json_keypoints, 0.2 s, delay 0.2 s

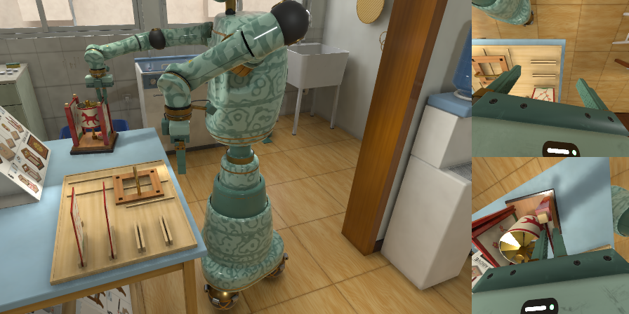R 612 -245 212, 0 0 -100, -100 -3 0, 12. L 239 485 290, 1 -1 -100, -1 100 -1, 110. Base. Camera 205 1265 717, -13 -87 -48, -99 14 2
{"right": {"points": [611.4, -245.2, 332.0, 627.6, -244.4, 212.1, 595.9, -245.5, 212.0]}, "left": {"points": [238.3, 486.1, 409.9, 238.5, 549.7, 289.2, 239.8, 419.7, 290.8]}, "base": [0.0, 0.0, 0.000]}

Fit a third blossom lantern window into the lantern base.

{"right": {"points": [610.3, -245.4, 391.2, 626.6, -244.6, 271.3, 594.9, -245.6, 271.1]}, "left": {"points": [238.1, 486.1, 409.9, 238.5, 549.7, 289.1, 239.8, 419.7, 290.7]}, "base": [0.0, -0.1, -0.001]}
